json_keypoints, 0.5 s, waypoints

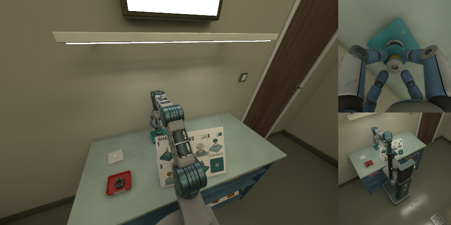R 712 -4 133, 0 0 -100, -15 99 0, 44, tips 0 -31 158, 31 0 157, 0 31 158, -31 0 157. Base. Camera 24 135 727, 79 -26 -56, -32 -95 0
{"arm": {"points": [711.7, -4.4, 253.0, 716.3, -35.9, 133.0, 707.0, 27.1, 133.0], "thumb": [0.0, -31.1, 157.7], "index": [30.9, 0.0, 157.5], "middle": [0.0, 31.5, 157.6], "ring": [-31.2, 0.0, 157.3]}, "base": [0.0, 0.0, 0.000]}

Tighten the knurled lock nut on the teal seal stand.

{"arm": {"points": [711.6, -4.6, 252.7, 715.8, -30.3, 132.7, 707.5, 21.3, 132.7], "thumb": [0.0, -25.1, 157.7], "index": [25.9, 0.0, 157.5], "middle": [0.0, 26.5, 157.6], "ring": [-27.2, 0.0, 157.3]}, "base": [0.1, 0.0, 0.000]}
